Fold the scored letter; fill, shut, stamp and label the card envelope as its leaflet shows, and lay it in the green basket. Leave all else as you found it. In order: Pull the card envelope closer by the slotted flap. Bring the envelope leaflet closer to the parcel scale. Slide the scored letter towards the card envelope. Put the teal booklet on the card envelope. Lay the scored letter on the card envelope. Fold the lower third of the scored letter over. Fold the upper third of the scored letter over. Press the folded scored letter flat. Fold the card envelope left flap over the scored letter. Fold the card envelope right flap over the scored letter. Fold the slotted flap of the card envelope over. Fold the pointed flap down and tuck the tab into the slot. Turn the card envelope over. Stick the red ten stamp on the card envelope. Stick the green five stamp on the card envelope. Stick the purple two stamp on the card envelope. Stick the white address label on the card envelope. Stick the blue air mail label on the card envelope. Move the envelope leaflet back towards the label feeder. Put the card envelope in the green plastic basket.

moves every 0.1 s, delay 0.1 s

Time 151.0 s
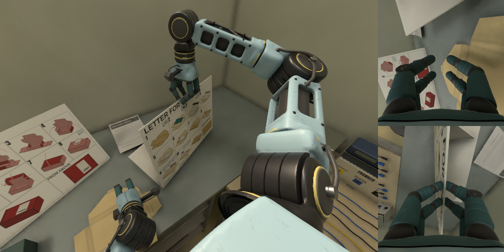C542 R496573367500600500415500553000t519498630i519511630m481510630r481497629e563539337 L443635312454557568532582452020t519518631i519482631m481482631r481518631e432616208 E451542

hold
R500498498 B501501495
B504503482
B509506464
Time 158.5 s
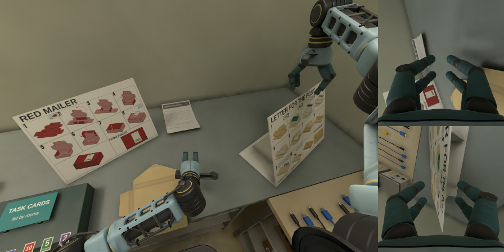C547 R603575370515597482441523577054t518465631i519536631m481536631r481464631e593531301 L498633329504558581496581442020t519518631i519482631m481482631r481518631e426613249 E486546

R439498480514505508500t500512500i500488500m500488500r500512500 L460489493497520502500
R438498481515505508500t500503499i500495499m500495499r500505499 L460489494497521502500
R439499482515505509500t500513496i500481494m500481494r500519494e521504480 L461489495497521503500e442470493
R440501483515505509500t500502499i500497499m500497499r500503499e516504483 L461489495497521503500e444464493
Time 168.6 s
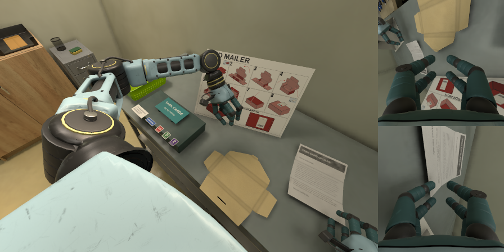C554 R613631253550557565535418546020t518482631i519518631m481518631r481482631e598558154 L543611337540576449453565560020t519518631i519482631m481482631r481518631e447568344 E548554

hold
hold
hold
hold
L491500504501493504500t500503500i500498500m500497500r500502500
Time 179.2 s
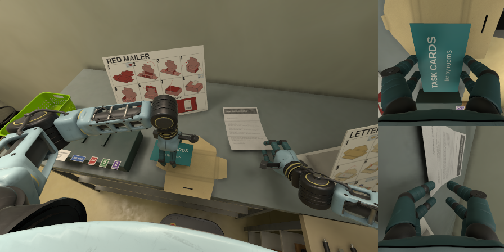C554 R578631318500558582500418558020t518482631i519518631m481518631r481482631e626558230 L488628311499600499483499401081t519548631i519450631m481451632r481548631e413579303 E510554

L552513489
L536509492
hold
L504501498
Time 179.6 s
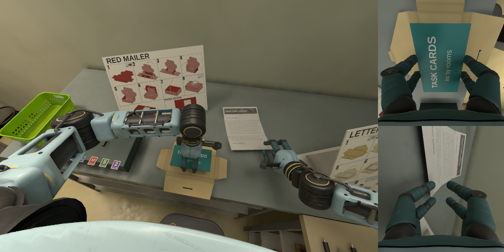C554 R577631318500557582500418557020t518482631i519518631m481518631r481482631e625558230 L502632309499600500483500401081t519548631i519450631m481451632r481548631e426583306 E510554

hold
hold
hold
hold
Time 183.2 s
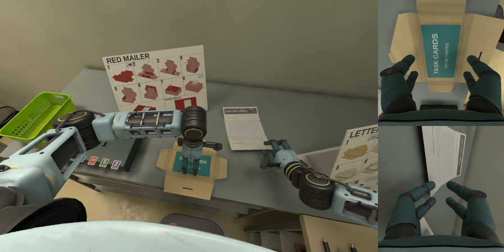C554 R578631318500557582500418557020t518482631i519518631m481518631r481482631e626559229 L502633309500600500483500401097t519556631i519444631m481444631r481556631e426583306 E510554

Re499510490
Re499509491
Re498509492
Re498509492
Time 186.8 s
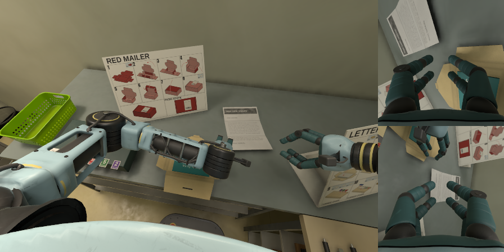C554 R572599301447566553490433573020t518482631i519518631m481518631r481482631e613576196 L533632317528577557471564428024t519520631i519480631m481479631r481521631e446585307 E510554

R500512481519488498500e461533470 L529500506519506493500t500502501i500498501m500499501r500501501
R500513481519488498500e460530473 L528499506518506493500t500504501
R499513481519487498500 L519499504513505495500m500497501r500503501
R499514481519487497500 L509499502507503497500
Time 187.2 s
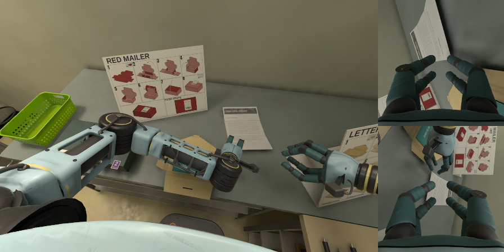C554 R572603295440554559479418554020t518482631i519518631m481518631r481482631e600586186 L544632320537561570472579446022t519520631i519481631m481481631r481519631e452586306 E510554

R499514481519488497500
R499513481519488497500
R500513482519488498500
R500513482519487498500
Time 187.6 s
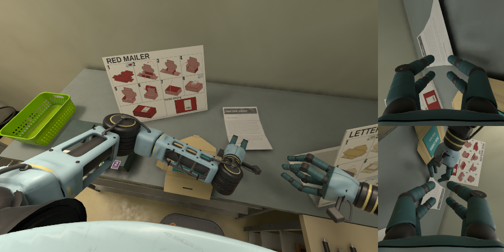C554 R572608288433542561470409530020t518482631i519518631m481518631r481482631e588591181 L545632321539557572472582450024t519520631i519480631m481480631r481520631e452586305 E510554

R500513482519487498500
R500512483518488498500
R500508488513492498500
R499504493
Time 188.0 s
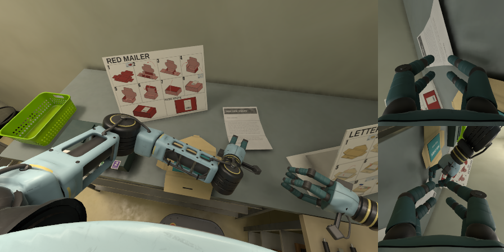C554 R572613282425530559466406504020t518482631i519518631m481518631r481482631e582595180 L545632321539557572472582450024t519520631i519480631m481480631r481520631e452586305 E510554

hold
R499500499
hold
L499501499
L500509502
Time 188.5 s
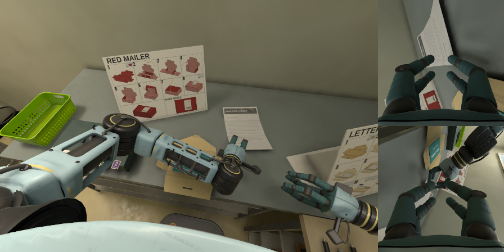C554 R573613281424529558465406500020t518482631i519518631m481518631r481482631e582595180 L545632321539557572472582450024t519520631i519480631m481480631r481520631e452586305 E510554

L500517505
L500523507e502505496
L499524508e502505496
L499517509e501502498
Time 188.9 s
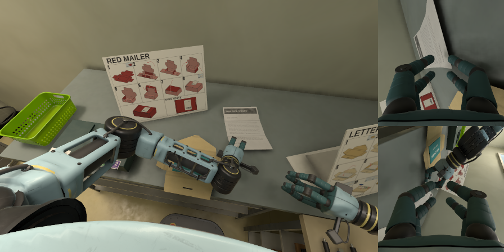C554 R573613281424529558465406500020t518482631i519518631m481518631r481482631e582595180 L546639323539557572472582450024t519520631i519480631m481480631r481520631e453588304 E510554

L499508510
L499502510
L498500511500500499500
L498499509496503494500
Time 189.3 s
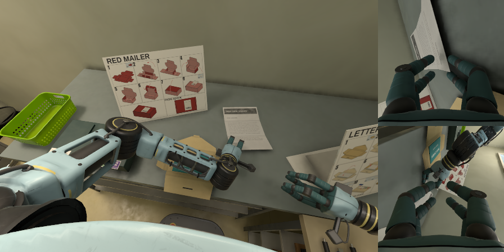C554 R573613281424529558465406500020t518482631i519518631m481518631r481482631e582595180 L546642327540557572473582450024t519520631i519480631m481480631r481520631e452588304 E510554

L497497506493505488500
L496496503490507483500
L496496503489508482500e468497504
L498497503491512486500e471492506
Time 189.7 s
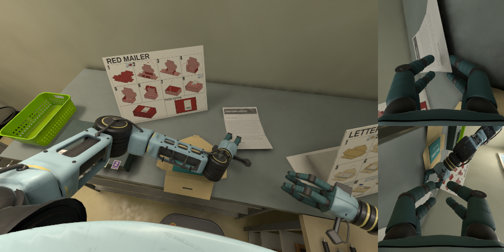C554 R573613281424529558465406500020t518482631i519518631m481518631r481482631e582595180 L545641329554557563482580443024t519520631i519480631m481480631r481520631e443588305 E510554

L500497503493516491500
L501498503496520495500
L502498503498522497500
L502499503498523498500
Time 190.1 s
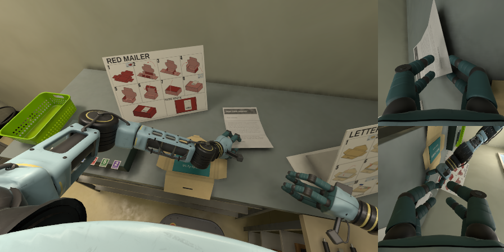C554 R573613281424529558465406500020t518482631i519518631m481518631r481482631e582595180 L546640329570555545476578442024t519520631i519480631m481480631r481520631e436583308 E510554

L502500503498523498500
L502499503498523498500
L502499503499521499500
L501499502499515499500
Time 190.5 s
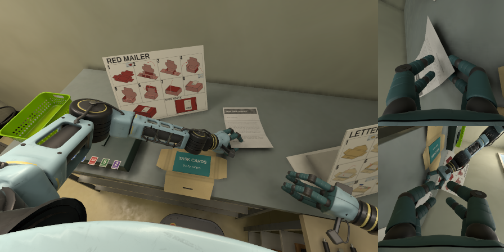C554 R573613281424529558465406500020t518482631i519518631m481518631r481482631e582595180 L548640330581554524463578449024t519520631i519480631m481480631r481520631e435576311 E510554

L500499501
L499499500500503500500
hold
hold
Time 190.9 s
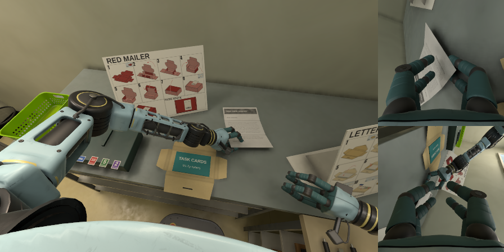C554 R573613281424529558465406500020t518482631i519518631m481518631r481482631e582595180 L548640330582554518460577451024t519520631i519480631m481480631r481520631e436573313 E510554

L499499499t500495500i500505500m500505500r500495500
hold
Lt500495500i500505500m500505500r500495500
Lt500495500i500505500m500505500r500495500
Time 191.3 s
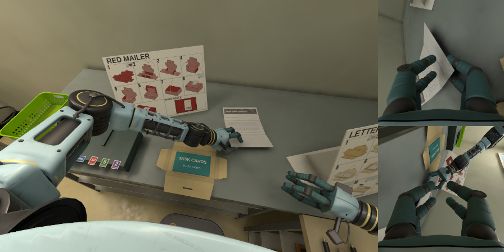C554 R573613281424529558465406500020t518482631i519518631m481518631r481482631e582595180 L548640330582554518460577451015t519515631i519485631m481484631r481515631e436573313 E510554

Lt500495500i500505500m500505500r500495500
Lt500495500i500505500m500505500r500495500
Lt500495500i500505500m500505500r500495500
L499498499501500499500t500495500i500505500m500505500r500495500
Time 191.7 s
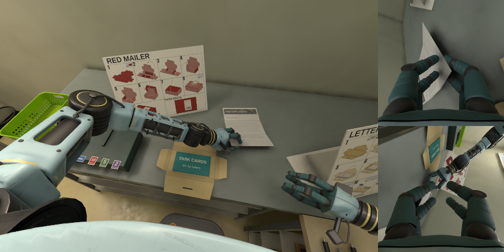C554 R573613281424529558465406500020t518482631i519518631m481518631r481482631e582595180 L548640330582554518460577451003t519509631i519490631m481490631r481510631e436573313 E510554

L499490498505498496500t500495500i500505500m500506500r500495500
L498479497509497493500t500498499i500504498m500504498r500497499
L497471497512496491500t500494496i500511494m500510494r500490495
L496466498513496490500t500490494i500518490m500517490r500483490e478519487
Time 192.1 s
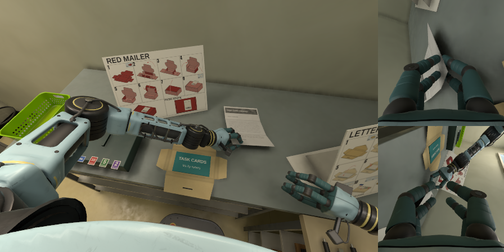C554 R573613281424529558465406500020t518482631i519518631m481518631r481482631e582595180 L548634330585547524466584457000t519506631i519493631m481493631r481507631e431578310 E510554

L497464498511497493500t500489494i500518490m500517490r500483490
L498462498509498495500r500484491
L499461499507499497500
L499463499505499498500
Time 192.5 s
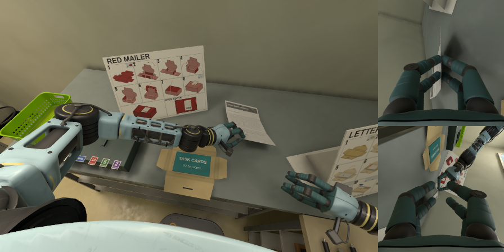C554 R573614281424529558465406500020t518482631i519518631m481518631r481482631e582595180 L547621329587538532473590466000t519505630i519494630m481494630r481505630e426578309 E510554

L499474499
hold
L499495499501500500500
hold
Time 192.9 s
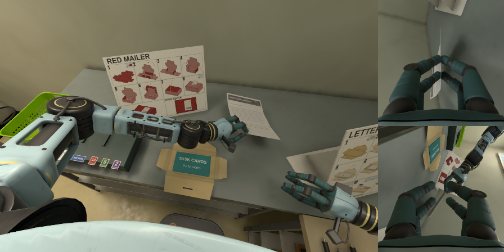C554 R573614281424529558465406500020t518482631i519518631m481518631r481482631e582595180 L547615329587537533474591468000t519505630i519494630m481494630r481505630e426574310 E510554

hold
B499500501
B493500510
B482501527
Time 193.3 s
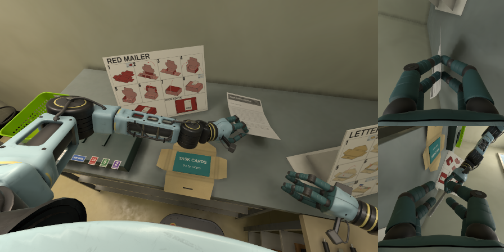C555 R573614281424529558465406500020t518482631i519518631m481518631r481482631e582595179 L547615329587537533473591468000t519505630i519494630m481494630r481505630e425574309 E510554

B470501545
B462501556
B460501559
L500500499 B463501555
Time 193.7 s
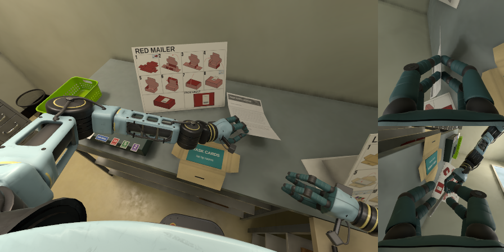C554 R573613281424529558465406500020t518482631i519518631m481518631r481482631e582595180 L547614329587536533474591469000t519505630i519494630m481494630r481505630e426574311 E510554

B471501544
B482501527
hold
hold
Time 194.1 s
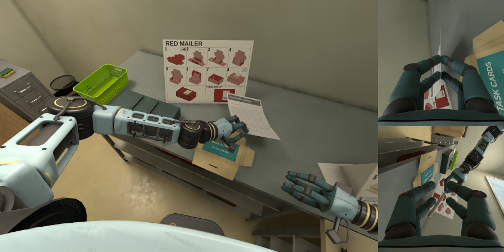C554 R573613282424529558465406500020t518482631i519518631m481518631r481482631e583595181 L547615330587536534474591469000t519505630i519494630m481494630r481505630e426575311 E510554

hold
hold
hold
hold
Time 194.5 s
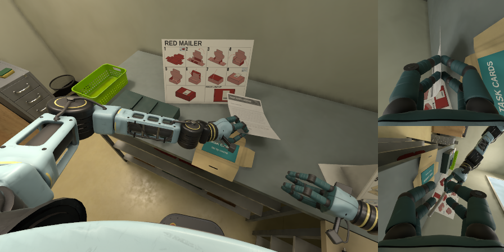C554 R573614281424529558465406500020t518482631i519518631m481518631r481482631e582595180 L547615329587537533473591469000t519505630i519494630m481494630r481505630e425574310 E510554

hold
hold
hold
Le497512494
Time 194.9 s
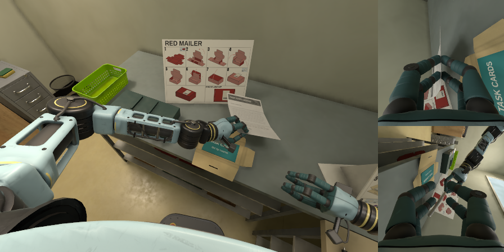C554 R573614281424529558465406500020t518482631i519518631m481518631r481482631e582595180 L547615329587537533473591469000t519505630i519494630m481494630r481505630e426574310 E510554

Le495527486
Le494538479
Le495543474
Le498544470
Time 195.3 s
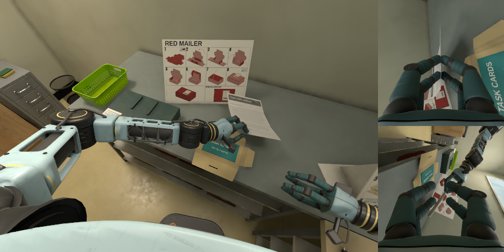C554 R573614281424529558465406500020t518482631i519518631m481518631r481482631e582595180 L547615329587537533473591468000t519505630i519494630m481494630r481505630e424585304 E510554

Le502545467
L499499499e507545463
Le512544458
Le518543453
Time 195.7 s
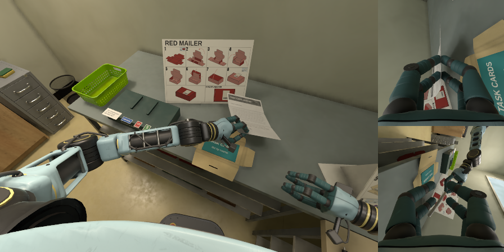C554 R573613281424529558465406500020t518482631i519518631m481518631r481482631e582595180 L547614329587537533473591468000t519505630i519494630m481494630r481505630e426600292 E510554

Le524541448
Lt500491496e525534452
hold
L499500500
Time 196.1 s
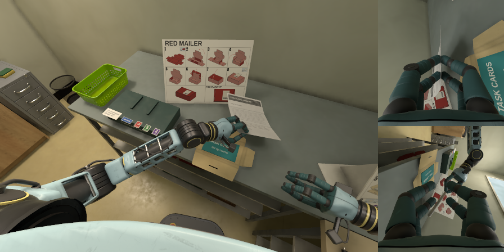C554 R573614281424529558465406500020t518482631i519518631m481518631r481482631e582595180 L547615329587537533473591468000t519505630i519494630m481494630r481505630e433612278 E510554

hold
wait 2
Rt500499500i500500501m500501501
Rt500490502i500510503m500510503r500490502
Rt500465502i500535503m500535503r500465502
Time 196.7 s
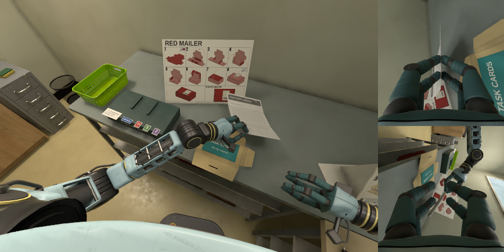C554 R573614281424529558465406500021t518481632i519519631m481519631r481482631e582595180 L547615329587537533473591469000t519505630i519494630m481494630r481505630e433612277 E510554

Rt500445494i500555494m500556494r500444494
Rt500441482i500563481m500563481r500437481
Rt500460481i500547478m500547478r500453479
Rt500478485i500526483
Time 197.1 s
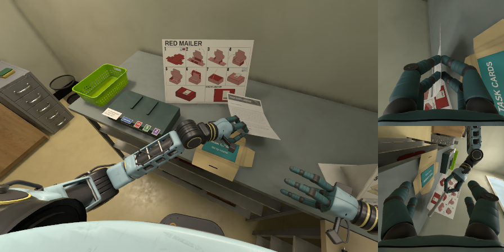C554 R573614281424529558465406500112t518420623i519578626m481578625r481422625e582595180 L547615329587537533473591469000t519505630i519494630m481494630r481505630e433612277 E510554

Lt500492496i500516491m500515491
Lm500515492r500486492
R498500500t500505504i500496503m500496503r500504503 L497500498
R493504510501498500500t500513509i500487508m500487508r500513508 L482502493500505499500r500485492
